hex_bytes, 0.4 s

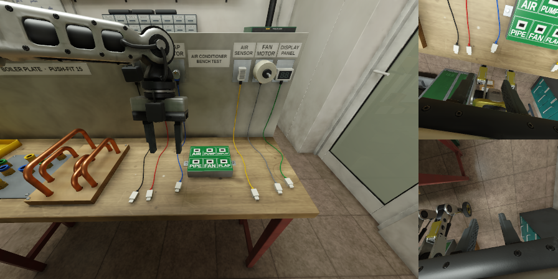R 520 304 114, 0 100 0, 100 0 4, 40. L -107 229 259, -2 96 -28, 100 1 -2, 53. Base. Head -2 38. Camera 1286, 0 62 79, 100 0 0

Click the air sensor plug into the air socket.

800800800800800800A3582D4C5B0383C4FD8B2A2E800800800800800
